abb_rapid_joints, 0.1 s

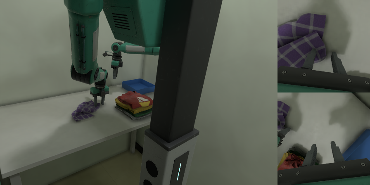R joints 35 29 -49 78 45 -83 -10, 610 -235 159, 3 3 -100, 68 -73 -1, 37. L joints 25 -10 -45 49 8 -69 40, 533 -62 17, 9 -1 -100, -4 -100 0, 40. Torso joints 921. Base. Camera -489 524 603, 68 -62 -38, -64 -76 9
T_ROB_R: MoveAbsJ [34.8,28.9,-49.2,77.6,44.5,-82.7,-10.0], vmax, fine, tool0;
T_ROB_R: g_MoveTo 37.1;
T_ROB_L: MoveAbsJ [25.0,-9.7,-45.2,48.6,8.4,-69.2,40.2], vmax, fine, tool0;
T_ROB_L: g_MoveTo 40.3;
Set_torso [920.7];
Set_base [0.0,0.0,0.0];

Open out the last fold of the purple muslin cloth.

T_ROB_L: MoveAbsJ [24.9,-9.4,-45.1,48.8,8.5,-69.3,40.1], vmax, fine, tool0;
T_ROB_L: g_MoveTo 33.3;
Set_base [0.0,-0.1,0.0];
